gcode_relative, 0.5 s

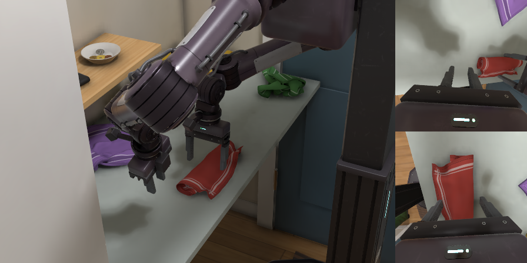R 304 38 42, 0 12 -99, 100 0 0, 90. L 325 252 113, 8 -26 -96, -3 -97 26, 33. Base. Camera -323 1167 995, 42 -72 -55, -88 -48 -3

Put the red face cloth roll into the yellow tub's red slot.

T1 G91 G1 X0.1 Y3.2 Z-24.7
